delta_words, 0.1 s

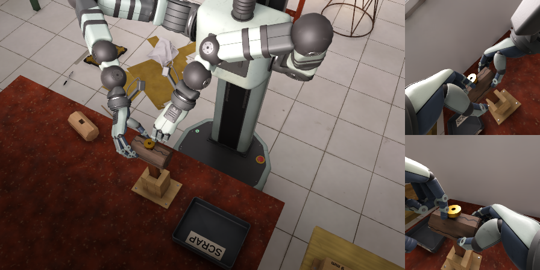R -134 846 527, 66 67 -34, -47 1 -88, 50, tips 13 11 104, 17 74 107, 3 74 106, -10 74 102. L -75 805 542, -18 98 10, 52 0 85, 28, tips 12 -10 105, 13 -64 105, 5 -37 62, -8 -34 55. Base. Camera 1087, 4 83 56, 100 -5 0

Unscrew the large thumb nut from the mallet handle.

R right 0 tipaway 0 close 15t502535490i500486500m501486498r500493500 L left 13 down 1 away 5 tipaway 0 open 1t500499500i500497500m500500500r500500500 B500500500
